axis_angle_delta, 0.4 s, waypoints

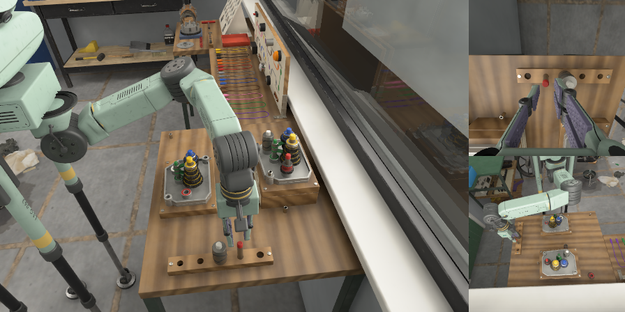R 654 -321 112, 0 0 -100, -100 5 0, 26. Base. Camera 602 -745 708, 9 76 -65, 99 -15 -3

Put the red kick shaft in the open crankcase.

position: 0.2 -0.3 -3.7; rotation: -0.73 -0.68 -0.05 0.4
base: 0.0 0.0 0.0
